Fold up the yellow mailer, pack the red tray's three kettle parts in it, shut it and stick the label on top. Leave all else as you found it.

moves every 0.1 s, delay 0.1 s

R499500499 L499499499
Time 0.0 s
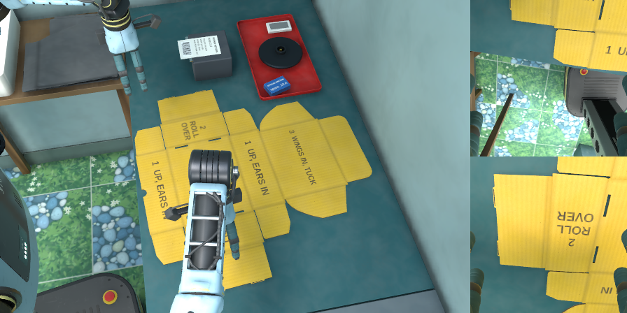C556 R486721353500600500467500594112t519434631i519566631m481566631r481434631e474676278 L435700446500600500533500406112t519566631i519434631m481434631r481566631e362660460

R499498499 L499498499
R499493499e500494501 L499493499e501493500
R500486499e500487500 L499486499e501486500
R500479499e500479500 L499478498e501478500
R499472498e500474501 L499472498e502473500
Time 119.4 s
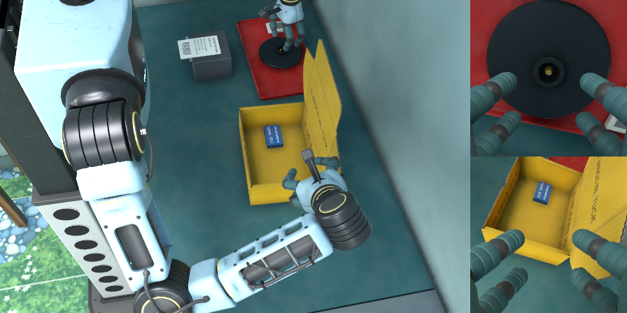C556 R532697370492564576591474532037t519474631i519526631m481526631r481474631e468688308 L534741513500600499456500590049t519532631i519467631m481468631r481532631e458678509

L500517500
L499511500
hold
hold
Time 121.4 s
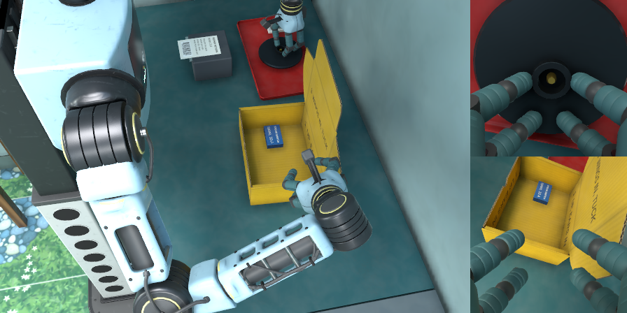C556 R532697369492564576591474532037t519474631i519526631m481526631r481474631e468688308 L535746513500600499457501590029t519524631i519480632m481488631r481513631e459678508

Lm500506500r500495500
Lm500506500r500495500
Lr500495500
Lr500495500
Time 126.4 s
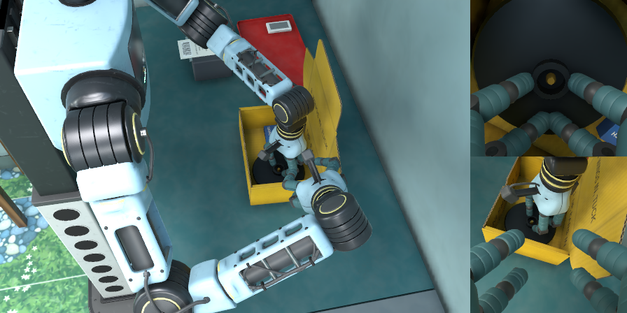C556 R532697369492564576591474532037t519474631i519526631m481526631r481474631e468689308 L527747409500600500435500576026t519523630i519481631m481495630r481507630e477686468

Lt500496499i500506498m500505497r500495497
Lt500501500i500499500m500499500r500501500
Lt500503500i500497500m500497500r500503500
Lt500505500i500495500m500495500r500505500
Lt500514500i500486500m500476500r500522500
Li500484500m500474500r500523500
Li500485500m500474500r500523500
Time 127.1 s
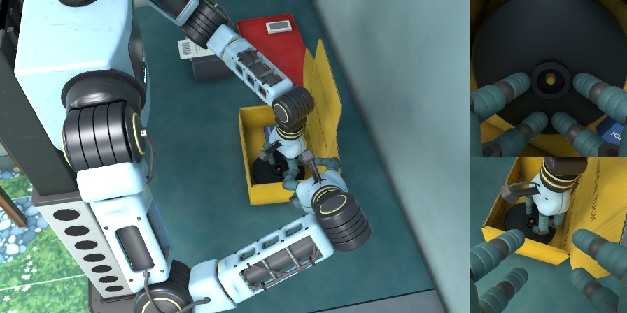C556 R532697369492564576591474532037t519474631i519526631m481526631r481474631e468689308 L527747409500600500435500576044t519532631i519473631m481483631r481518631e477686468

Lt500499500i500497500m500481499r500517499
L499496500t500496500m500485498r500513499
L499477500i500504501m500495500r500505500
L499455501t500494500i500510499m500512500r500488500
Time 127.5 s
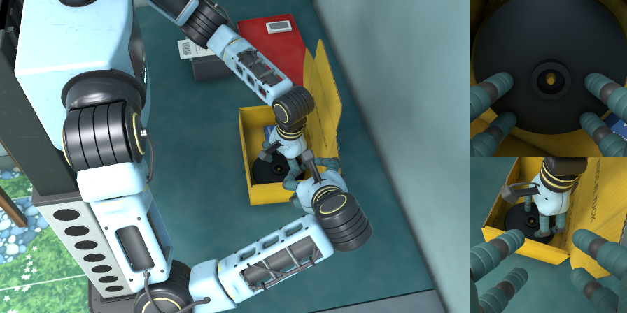C556 R532697369492564576591474532037t519474631i519526631m481526631r481474631e468689308 L527746409500600500435500576053t519534631i519466631m481460630r481539630e478686468

L498439506t500486498i500522495m500529496r500472496
L496436514500501500500t500500501i500499500m500505501r500496501
L492451532500504500500
L489469550501507500500t500507501e493493545
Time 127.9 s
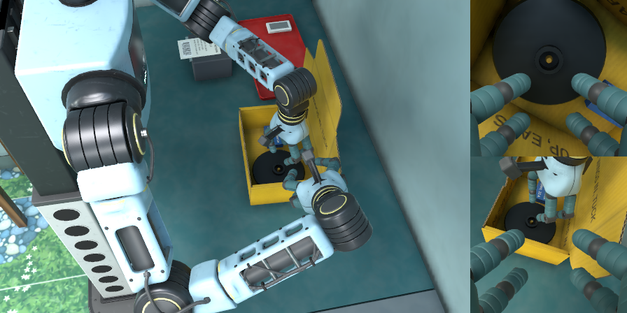C556 R532697369492564576591474532037t519474631i519526631m481526631r481474631e468689308 L527729411501600500435501576036t519528631i519476630m481475630r481524630e480683473

L486485564501508501500
L485493571501509501500
L484497574500509501500
L484499574500509501500
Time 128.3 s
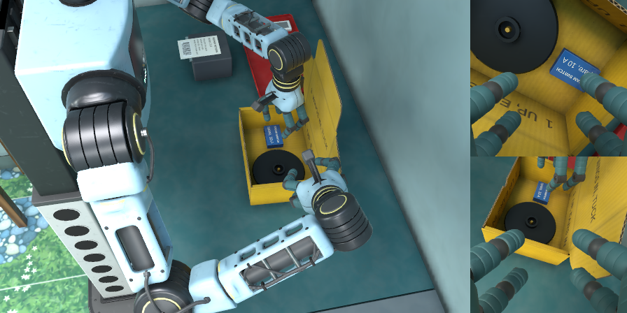C556 R532697369492564576591474532037t519474631i519526631m481526631r481474631e468689308 L523723430501600500442501581048t519532631i519468631m481468631r481532631e474681491

L484499574501509501500
L484499574501509501500
L485499574501509501500
L487500574501509500500
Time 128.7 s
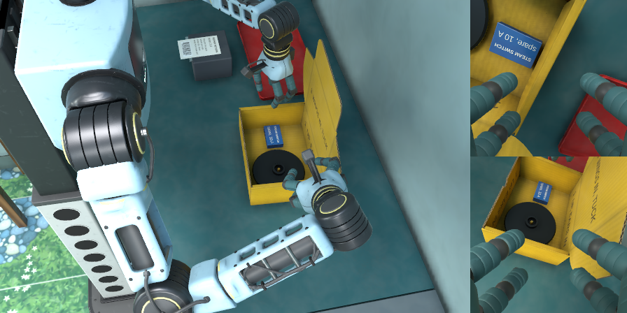C556 R532697369492564576591474532037t519474631i519526631m481526631r481474631e467689308 L519723453501600500450501587049t519532631i519468631m481468631r481532631e463676508

L491500574500510500500
L496501574500509500500
L501501573501509500500
L505502573501509500500
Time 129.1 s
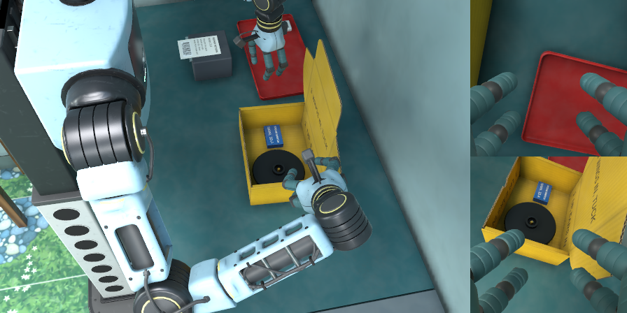C556 R532697369492564576591474532037t519474631i519526631m481526631r481474631e468689308 L517724476500600499459501591049t519532631i519468631m481468631r481532631e452668520

L508503573501509500500
L510503573501509500500
L511504573501509500500
L512503573501509500500
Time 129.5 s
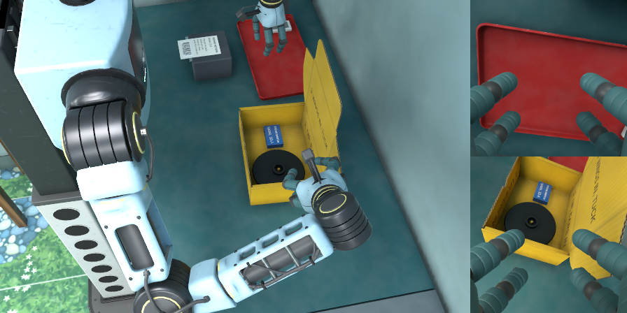C556 R532697369492564576591474532037t519474631i519526631m481526631r481474631e468689308 L520725499500600500469500595049t519532631i519468631m481468631r481532631e448662524

L512503572501509499500
L512504572501508499500
L512507571501508499500
L511511567501508500500
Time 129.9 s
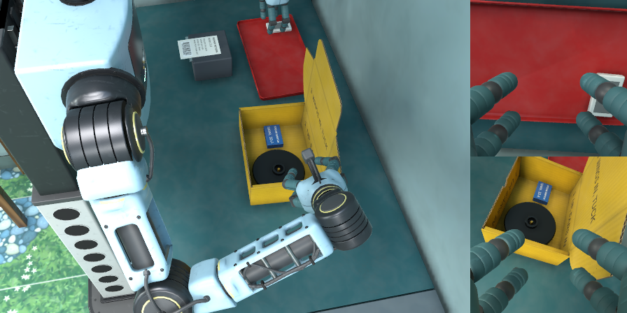C556 R532697370492564576591474532037t519474631i519526631m481526631r481474631e468689308 L525726522500600499478501598049t519532631i519468631m481468631r481532631e449660524

L509524554501507500500
L506535539501505500500
L503531522
L501520510
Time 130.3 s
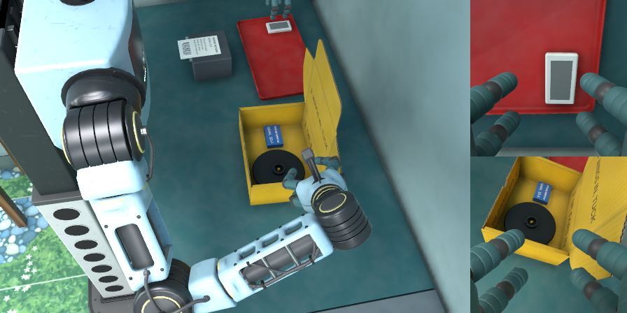C556 R532697370492564576591474532037t519474631i519526631m481526631r481474631e468689308 L528734539500600499485501599049t519532631i519468631m481468631r481532631e456663521

L500508502
hold
hold
hold
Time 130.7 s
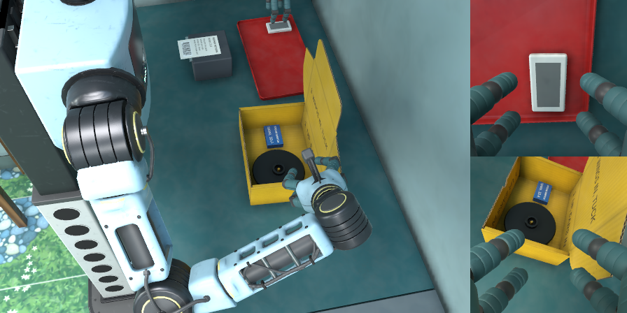C556 R532697370492564576591474532037t519474631i519526631m481526631r481474631e467689308 L528737541500600500485500599049t519532631i519468631m481468631r481532631e456664520

hold
hold
L504513500
L508526501500499500500
L509532500
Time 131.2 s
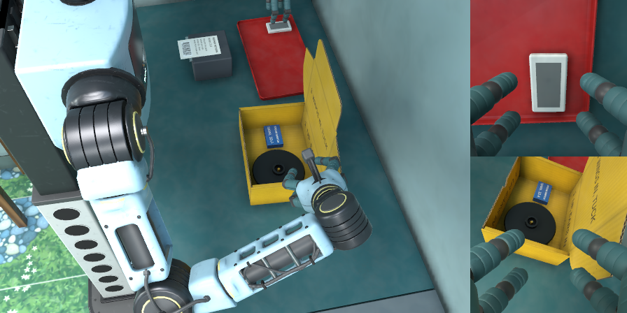C556 R532697370492564576591474532037t519474631i519526631m481526631r481474631e468689308 L529739541500600500485500599049t519532631i519468631m481468631r481532631e459665518

L506529500
L502522499
L499516500
L498510499
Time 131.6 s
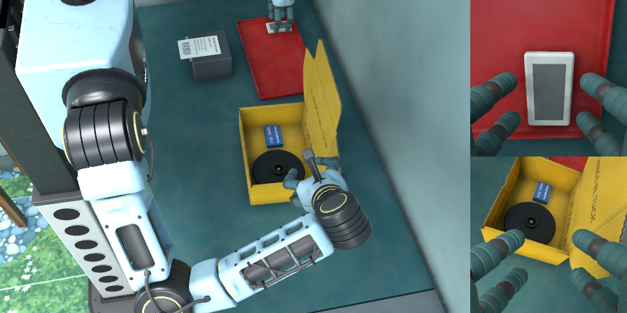C556 R532697370492564576591474532037t519474631i519526631m481526631r481474631e467689308 L531748541500600500485500599049t519532631i519468631m481468631r481532631e464668514

hold
L499502499
hold
hold
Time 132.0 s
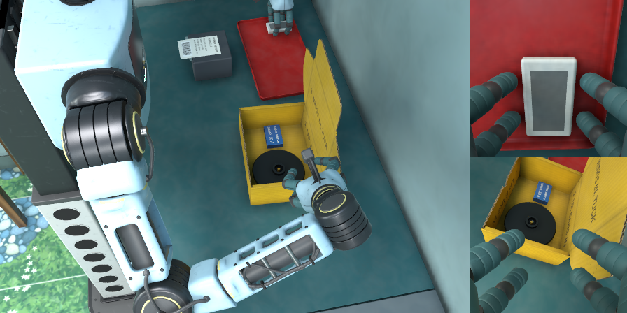C556 R532697369492564576591474532037t519474631i519526631m481526631r481474631e467689308 L531750541500600500484500599049t519532631i519468631m481468631r481532631e464669513

hold
Lt500495500i500505500m500505500r500495500
hold
Lt500495500i500505500r500495500
Lt500495500i500505500m500505500r500495500
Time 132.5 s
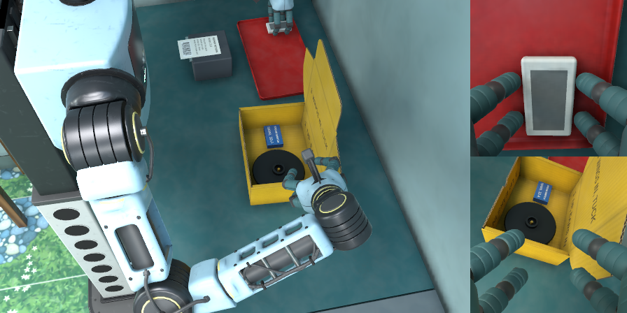C556 R532697369492564576591474532037t519474631i519526631m481526631r481474631e468689308 L531750541500600500484500599041t519528631i519471631m481471631r481529631e464669513

Lt500498500i500505500m500505500r500495500
Lt500501500i500500499m500501500r500495500
Lt500497499i500505499m500505499r500495499
Lt500493499i500510498m500510498r500491498
L499500499t500490497i500515496m500514496r500486496
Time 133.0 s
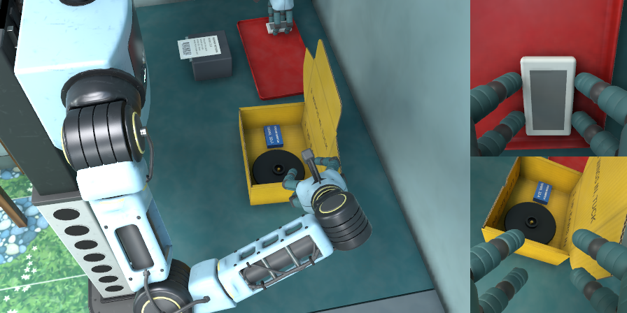C556 R532697369492564576591474532037t519474631i519526631m481526631r481474631e468689308 L531750541500600500484500599038t519527631i519472631m481473631r481527631e464669513

L499498499i500514497
L499492499t500491498
L499476500
L499460500
